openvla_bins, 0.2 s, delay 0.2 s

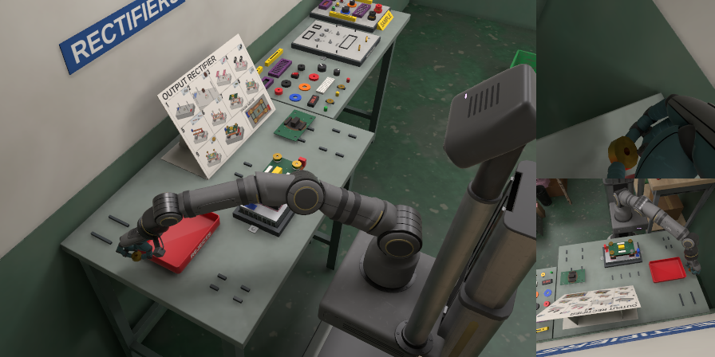R -335 203 1192, 0 71 71, -99 -8 8, 11, tips 14 22 90, 15 55 91, 6 37 58. Base. Camera 1032, 0 -71 -71

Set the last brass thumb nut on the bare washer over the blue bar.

162 96 139 128 85 85 0 128 128 128 128 128 128 128 128 127 128 128 128
